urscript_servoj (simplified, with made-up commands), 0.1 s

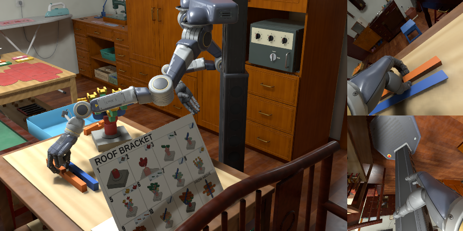R joints -3 -34 9 112 39 -114 77, 85 -81 832, -42 90 -13, -31 -27 -91, 96, tips 15 -12 123, 21 106 124, 4 106 125, -13 107 122, -28 104 102. L joints 49 61 -73 40 35 -48 41, 628 518 841, 0 0 -100, -77 -64 0, 23, tips 15 -28 124, 24 -66 126, 6 -66 125, -10 -40 66, -22 -39 60. Torso joints 629. Base. Camera 244 1829 1606, -3 -92 -40, -100 5 -3
right: servoj([-0.0569, -0.5974, 0.1517, 1.9506, 0.6780, -1.9973, 1.3422])
right: rq_move(0)
right: set_thumb([0.015, -0.012, 0.123])
right: set_index([0.021, 0.106, 0.124])
right: set_middle([0.004, 0.106, 0.125])
right: set_ring([-0.013, 0.107, 0.122])
right: set_little([-0.028, 0.104, 0.102])
left: servoj([0.8593, 1.0678, -1.2677, 0.6999, 0.6075, -0.8319, 0.7141])
left: rq_move(194)
left: set_thumb([0.015, -0.028, 0.124])
left: set_index([0.024, -0.066, 0.126])
left: set_middle([0.006, -0.066, 0.125])
left: set_ring([-0.010, -0.040, 0.066])
left: set_little([-0.022, -0.039, 0.060])
set_torso([0.629])
set_base([0.000, 0.000, 0.0000])

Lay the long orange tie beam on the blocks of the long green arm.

left: servoj([0.8597, 1.0675, -1.2680, 0.7011, 0.6065, -0.8319, 0.7151])
left: rq_move(192)
left: set_thumb([0.014, -0.027, 0.124])
left: set_index([0.024, -0.066, 0.125])
left: set_ring([-0.010, -0.040, 0.065])
left: set_little([-0.021, -0.039, 0.060])
set_base([0.000, 0.000, 0.0004])
